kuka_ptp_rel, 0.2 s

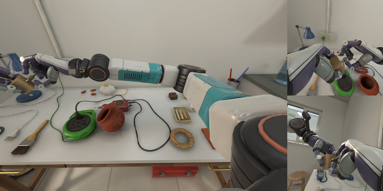R joints 79 52 -68 107 67 -10 41, 624 -41 1036, 31 79 -53, 67 22 71, 9, tips 17 28 104, 18 68 106, 6 36 87, -9 31 79, -18 32 70. L joints 115 37 -103 88 -56 33 -146, 626 -19 1024, -23 -68 -70, -94 33 -2, 39, tips 15 -19 122, 21 -74 123, 4 -72 123, -12 -65 119, -28 -67 108. Torso joints 278. Camera 140 -63 1201, 57 -59 -58, -72 -70 0

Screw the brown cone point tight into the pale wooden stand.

R: PTP_REL {A1 12.88, A2 1.30, A3 -17.23, A4 -1.49, A5 10.08, A6 10.14, A7 -7.43}
R: GRIP(9.2)
L: PTP_REL {A1 -0.09, A2 0.00, A3 -0.03, A4 0.01, A5 -0.03, A6 -0.07, A7 -0.03}
L: GRIP(24.1)
